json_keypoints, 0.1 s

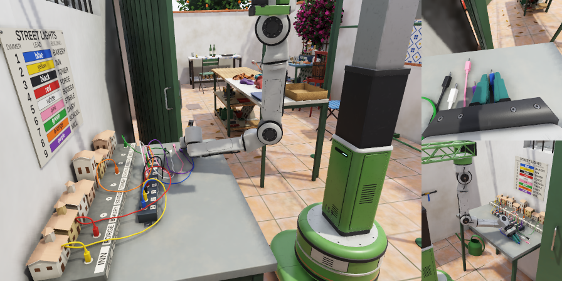R 639 -326 19, 11 -81 -57, -99 -14 0, 15. Base. Camera 681 929 562, -12 -92 -38, -99 15 -3
{"arm": {"points": [625.1, -228.5, 88.2, 656.1, -323.5, 19.5, 621.4, -328.3, 19.4]}, "base": [0.0, 0.0, 0.000]}

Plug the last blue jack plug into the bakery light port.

{"arm": {"points": [624.9, -228.7, 88.2, 648.6, -324.7, 19.5, 628.8, -327.5, 19.4]}, "base": [0.2, 0.2, 0.000]}
